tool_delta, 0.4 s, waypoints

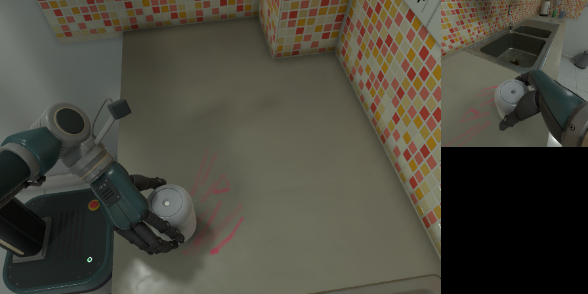R -111 552 247, 52 84 16, 32 -1 -95, 96, tips 15 -13 123, 21 104 125, 4 107 126, -12 106 121, -28 105 102. Camera 633, -3 82 57, 100 3 0

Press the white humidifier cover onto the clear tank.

R501499501499504503500t500500500i500501500m500500500r500500500l500500500
